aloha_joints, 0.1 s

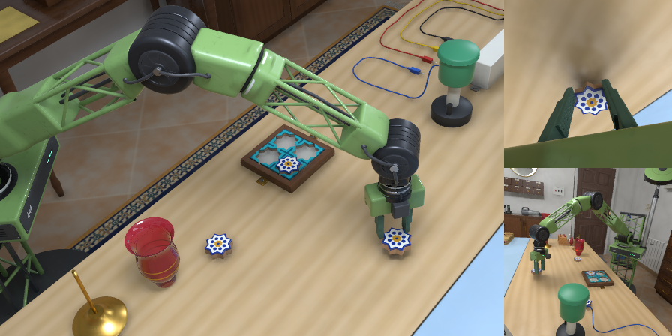R joints 13 58 65 0 57 -114, 1058 -228 41, 0 0 -100, 98 19 0, 46. Torso joints 547. Base. Camera 896 -1097 1098, -10 72 -69, 99 1 -13
[0.224, 1.014, 1.128, 0.001, 0.997, -1.982, 0.44, 0.547, 0.000, 0.000, 0.000]

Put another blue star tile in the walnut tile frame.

[0.194, 0.962, 1.212, 0.000, 0.965, -1.847, 0.36, 0.547, 0.000, 0.000, 0.000]
